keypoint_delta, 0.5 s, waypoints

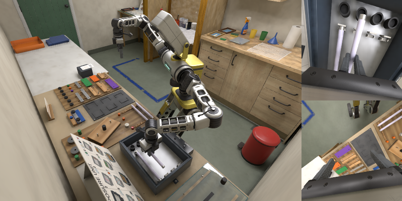R -220 545 1210, 0 100 0, 29 0 -96, 110. L 11 821 546, 0 100 0, 78 0 62, 15. Base. Camera 888, 1 64 77, 100 -1 0

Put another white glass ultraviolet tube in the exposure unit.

L513510485488501500499500508 B500500500
